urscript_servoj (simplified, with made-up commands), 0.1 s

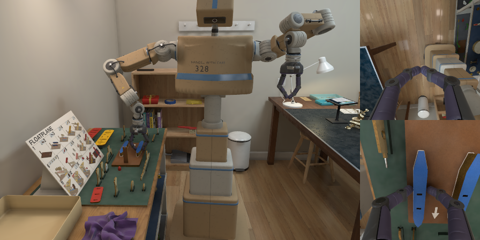R joints 38 72 -89 114 -49 -32 -154, 175 -407 40, -2 -1 -100, 8 -100 1, 26, tips 0 -22 146, 0 21 147. L joints 131 45 -115 114 -84 28 -116, 347 321 393, 0 0 -100, 0 -100 0, 0, tips 0 9 145, 0 -5 146. Torso joints 606. Base. Camera 1553 -27 667, -94 -10 -31, -10 99 -1
right: servoj([0.6628, 1.2512, -1.5570, 1.9867, -0.8470, -0.5540, -2.6948])
right: rq_move(202)
right: set_thumb([0.000, -0.022, 0.146])
right: set_index([0.000, 0.021, 0.147])
left: servoj([2.2934, 0.7894, -2.0069, 1.9936, -1.4643, 0.4840, -2.0217])
left: rq_move(255)
left: set_thumb([0.000, 0.009, 0.145])
left: set_index([0.000, -0.005, 0.146])
set_torso([0.606])
set_base([0.000, 0.000, 0.0000])

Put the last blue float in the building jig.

right: servoj([0.6618, 1.2507, -1.5576, 1.9880, -0.8461, -0.5552, -2.6944])
right: rq_move(188)
right: set_thumb([0.000, -0.025, 0.146])
right: set_index([0.000, 0.024, 0.147])
left: servoj([2.2938, 0.7899, -2.0067, 1.9944, -1.4644, 0.4840, -2.0213])
left: set_thumb([0.000, 0.006, 0.144])
left: set_index([0.000, -0.001, 0.145])
